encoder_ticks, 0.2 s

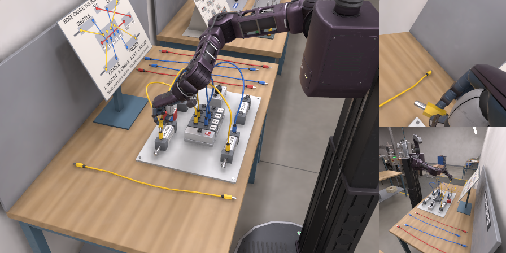R joints 71 23 -93 101 28 -78 89, 540 7 1083, 11 4 -99, 99 -3 11, 1, tips 12 30 104, 13 50 105, 6 38 52, -8 36 47, -18 35 43. Torso joints 873. Base. Camera 392 937 1839, 5 -77 -64, -100 -6 -1
2857,2311,995,3196,2362,1165,3062,1,12,30,104,13,50,105,6,38,52,-8,36,47,-18,35,43,873,0,0,2048

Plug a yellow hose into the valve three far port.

2857,2308,996,3195,2362,1164,3062,0,17,60,88,19,21,88,6,38,53,-9,36,47,-18,34,44,873,0,0,2048
